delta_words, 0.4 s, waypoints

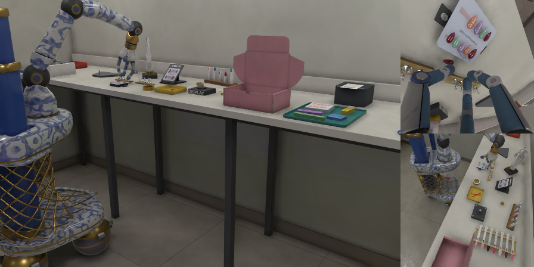R -406 305 1999, -33 93 18, -80 -38 47, 19, tips 0 -35 147, 8 4 147, -7 5 147. Base. Camera 1153, 0 30 95, 100 1 0

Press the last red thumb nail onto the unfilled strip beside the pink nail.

R down 4 ccw 1 close 1t500500500i499500500m500500500 B500500500
